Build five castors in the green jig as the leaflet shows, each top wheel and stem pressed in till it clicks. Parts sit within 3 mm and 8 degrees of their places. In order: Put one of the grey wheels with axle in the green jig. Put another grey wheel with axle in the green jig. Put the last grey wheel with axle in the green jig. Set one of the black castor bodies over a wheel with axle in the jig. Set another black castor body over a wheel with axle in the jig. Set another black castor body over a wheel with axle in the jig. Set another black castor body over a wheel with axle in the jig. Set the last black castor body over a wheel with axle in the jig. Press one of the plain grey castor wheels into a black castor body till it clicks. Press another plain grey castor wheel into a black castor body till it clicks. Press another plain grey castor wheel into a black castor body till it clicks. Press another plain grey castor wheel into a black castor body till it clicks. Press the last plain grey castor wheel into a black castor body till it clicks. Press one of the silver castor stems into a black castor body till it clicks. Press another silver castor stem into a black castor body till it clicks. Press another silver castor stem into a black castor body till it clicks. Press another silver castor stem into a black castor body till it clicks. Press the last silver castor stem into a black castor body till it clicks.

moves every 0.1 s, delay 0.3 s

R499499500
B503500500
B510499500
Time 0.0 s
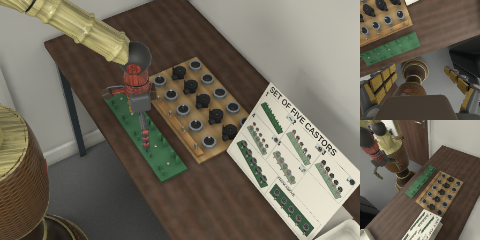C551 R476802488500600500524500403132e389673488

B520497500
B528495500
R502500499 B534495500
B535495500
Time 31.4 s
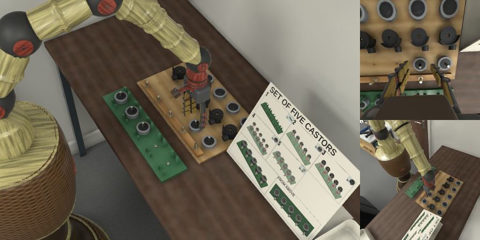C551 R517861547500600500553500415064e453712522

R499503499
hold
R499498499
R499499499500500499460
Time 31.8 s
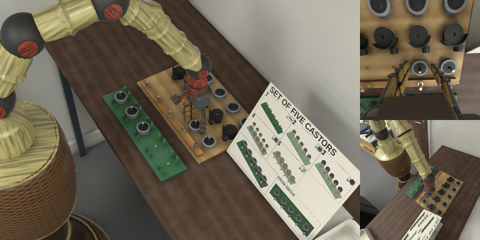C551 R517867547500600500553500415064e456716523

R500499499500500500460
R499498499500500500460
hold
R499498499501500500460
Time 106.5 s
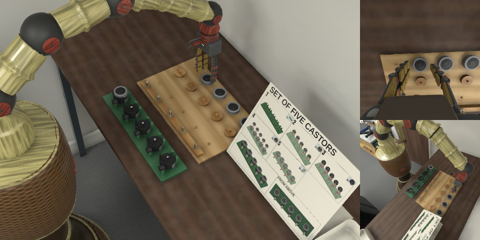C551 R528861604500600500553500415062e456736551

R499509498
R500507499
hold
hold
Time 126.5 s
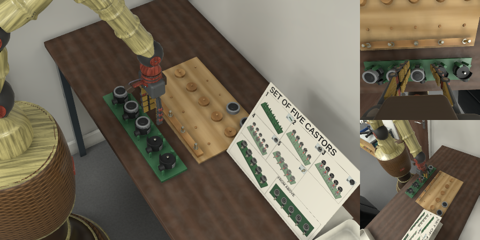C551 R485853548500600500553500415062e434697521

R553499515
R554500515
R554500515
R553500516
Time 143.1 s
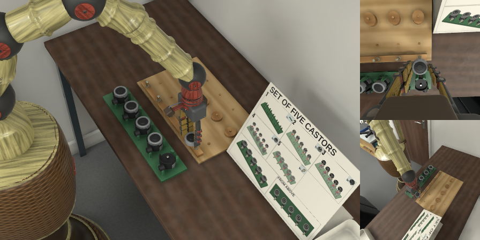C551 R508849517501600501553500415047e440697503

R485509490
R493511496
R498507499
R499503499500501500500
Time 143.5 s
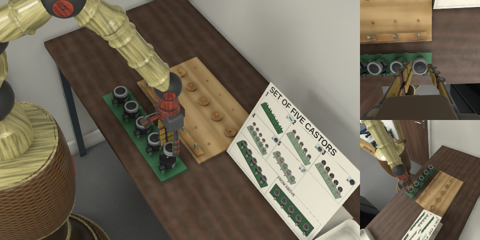C551 R493850508501600500553500415047e436694499

hold
hold
hold
hold
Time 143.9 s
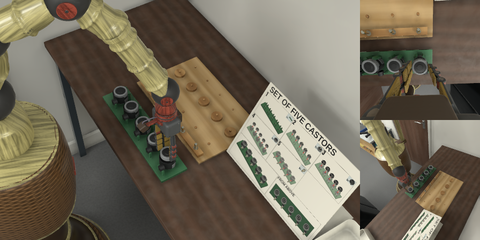C551 R493853507500600500553500415047e437695499

hold
hold
R499501500500499500500
R499503500
R499505500
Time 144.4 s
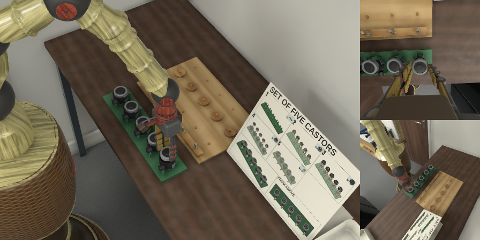C551 R493853507500600500552500415047e437696499

R500504499
R499503499
R498501498
R498502499
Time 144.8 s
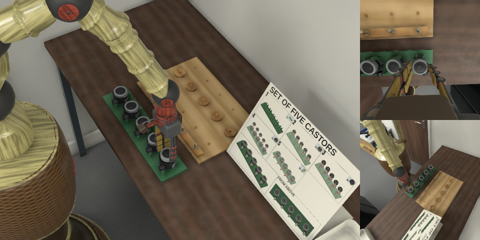C551 R493855508500600500553500415047e438697499

R498504499
R499506500
R500506500
R500506500
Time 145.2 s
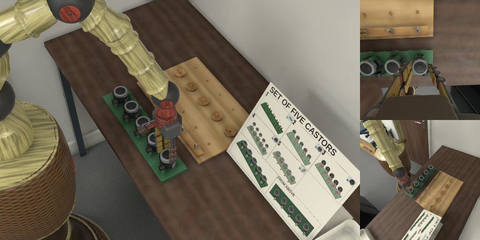C551 R493856507500600500553500415047e439698499

R499509499
hold
hold
R499505499
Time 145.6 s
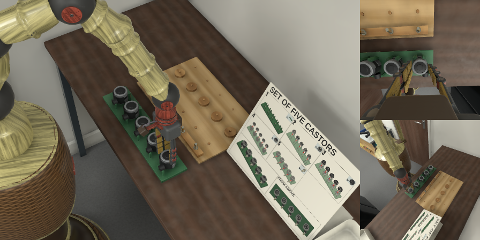C551 R493857507500600500553500415047e440699500

R499502499
R499498499
R499496499
R499495499
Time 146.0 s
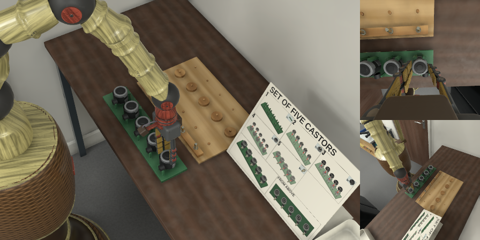C551 R493857507500600500553500415047e440699500

hold
hold
hold
hold
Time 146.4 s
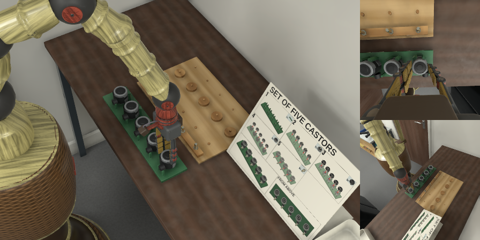C551 R493857507500600500553500415047e439698499

hold
R499501500
R499502500500500500510
R499502499
hold
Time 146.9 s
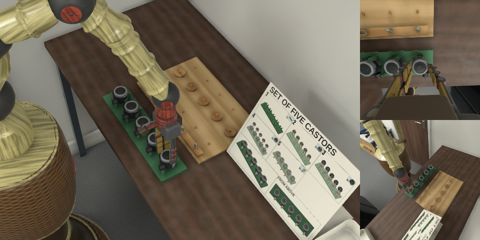C551 R493857507500600500553500415047e439698499

hold
hold
hold
hold
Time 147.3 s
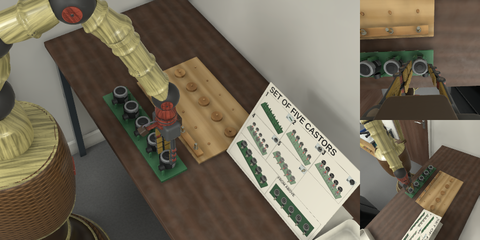C551 R493857507500600500553500415047e440699499

hold
hold
hold
R499493500
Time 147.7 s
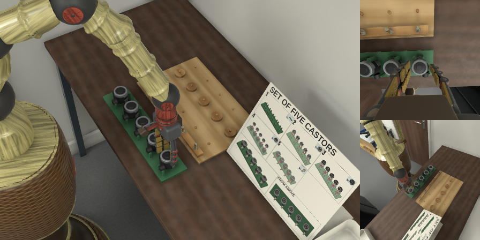C551 R493858507500600500553500415058e440699499

R499487500
R500477500
R499471499
R500472499
R499481499
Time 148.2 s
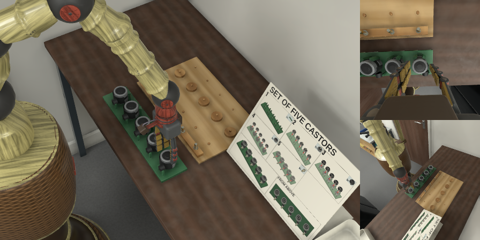C551 R493854507500600500553500415058e437696499

R499491499
hold
hold
hold
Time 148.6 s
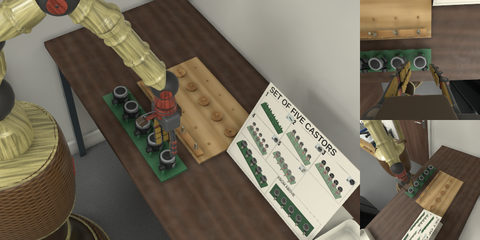C551 R493845507500600500553500415058e432691499

hold
B496499500
B484497500
B468494500
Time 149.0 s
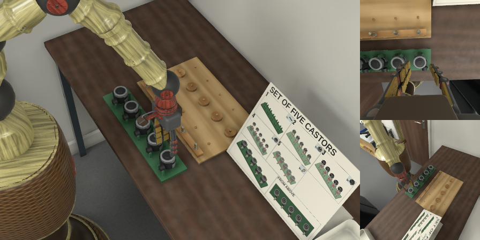C551 R493846507500600500553500415058e432691499

B455492500
B448491500
R499498499 B448491500
B455492499
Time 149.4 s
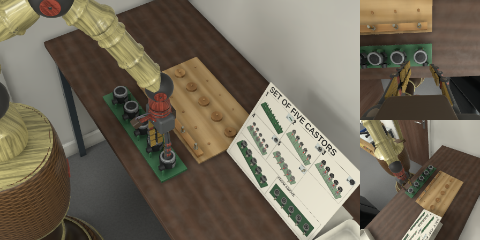C551 R486846504500600500553500415058e426691496

B470494499
hold
hold
hold
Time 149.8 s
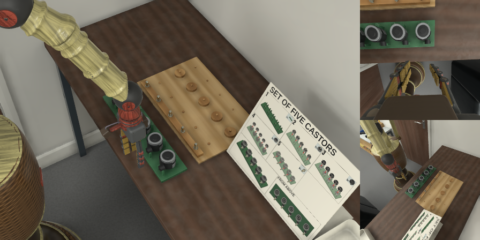C551 R466845495501600500553500415058e406692487

hold
hold
hold
hold
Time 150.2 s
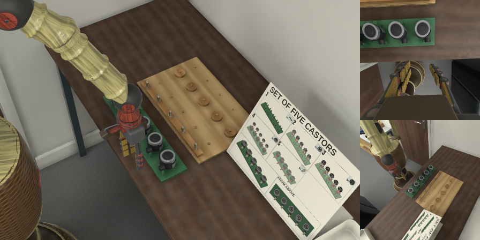C551 R467846495500600500553500415058e406692486

hold
hold
hold
hold
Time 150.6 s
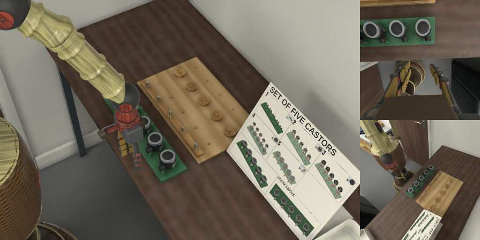C551 R466846495500600500553500415058e406691486

R499498499500499500500
R502499500500496499500
R506500502499491497500
R509501504498485496500
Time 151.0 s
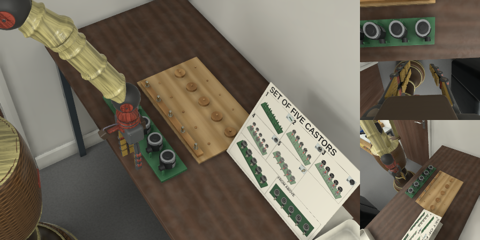C551 R466845495500600500553500415058e406691486

R512501507497480494500
R516501510497474493500
R520501513496468491500
R523500517495463490500
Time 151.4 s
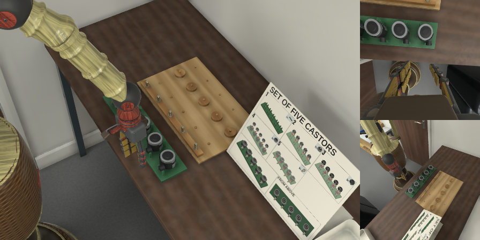C551 R470846497505600498568495427058e406692488

R525499523494458489500
R526498529493454488500
R526497536492451487500
R524496543491448486500
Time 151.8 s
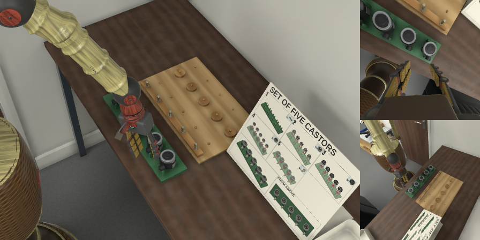C551 R479847504519598497593481469058e407694492

R521495549491446485500
R517494554490445484500
R512493559490444483500
R506492564490444483500e501509517
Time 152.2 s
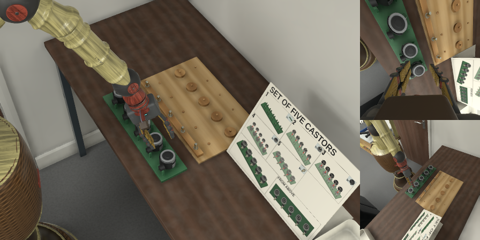C551 R489846521536593506584465540058e408696498

R499492565490445482500e504508518
R494492565491446481500e504507518
R486493563492448481500e503507516
R481492561493451482500e503506516
